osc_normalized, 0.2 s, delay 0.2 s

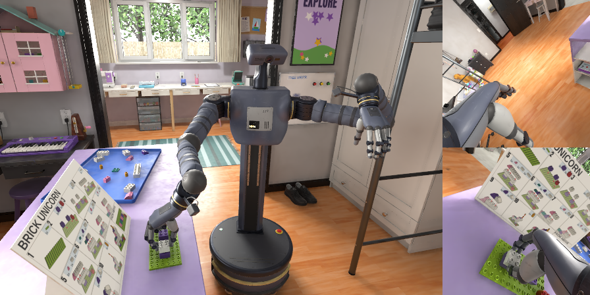R 726 -331 49, 0 0 -100, 29 -96 0, 26, tips 15 26 124, 24 66 125, 7 67 125, -10 42 56, -22 42 51. L 525 309 303, 0 0 -100, -100 0 0, 96, tips 15 12 123, 21 -106 124, 4 -106 125, -13 -107 122, -28 -104 102. Base. Camera 1350 -124 614, -93 -5 -36, -5 100 0

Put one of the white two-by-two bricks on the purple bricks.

[0.001, -0.001, -0.034, 0.000, 0.000, 0.000, 0.77, 0.000, 0.000, 0.000, 0.000, 0.000, 0.000, 0.000, 0.000, 0.000, 0.000, 0.000, 0.000, 0.000, 0.000, 0.000, 0.000, 0.000, 0.000, 0.000, 0.000, 0.000, -1.00, 0.000, 0.000, 0.000, 0.000, 0.000, 0.000, 0.000, 0.000, 0.000, 0.000, 0.000, 0.000, 0.000, 0.000, 0.000, 0.000, 0.000, 0.000]
